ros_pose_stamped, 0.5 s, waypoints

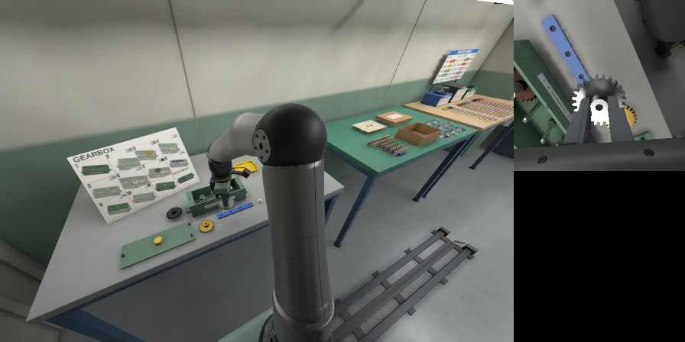R 499 4 116, 0 0 -100, -92 39 0, 18. Base. Camera 9 112 651, 70 -35 -62, -45 -90 0
pose: {position: {x: 0.4988, y: 0.0044, z: 0.1158}, orientation: {x: -0.554, y: 0.833, z: -0.001, w: 0.001}}
gripper: {position: 0.0183}
base: {forward: 0.0000, left: 0.0000, turn_left: 0.000}

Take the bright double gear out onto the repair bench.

pose: {position: {x: 0.4706, y: 0.0063, z: 0.0454}, orientation: {x: -0.560, y: 0.828, z: 0.001, w: 0.000}}
gripper: {position: 0.0000}
